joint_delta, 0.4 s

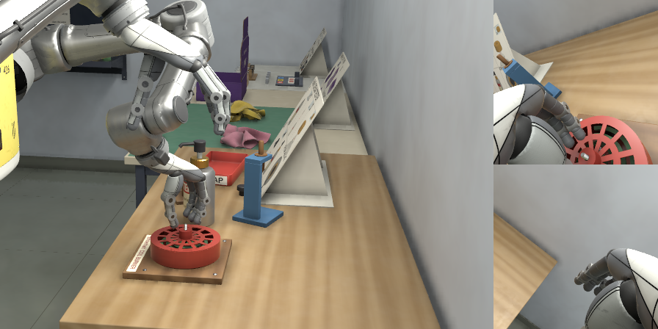R joints 61 85 -20 111 -96 94 -140, 524 -332 361, 0 0 -100, 100 1 0, 104, tips 9 -10 133, 25 112 135, 7 113 135, -11 113 131. L joints 102 22 -94 102 -103 97 -36, 497 -23 92, 0 0 -100, -71 -70 0, 32, tips 15 -27 134, 25 -75 135, 6 -75 135, -11 -76 132. Torso joints 705. Base. Camera 655 -1253 577, -3 96 -29, 100 4 3

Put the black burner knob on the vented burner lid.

R498501501501500498500500 L584546531507582517452501t500500500i500500500m500500500r500501500 T501 B500500500
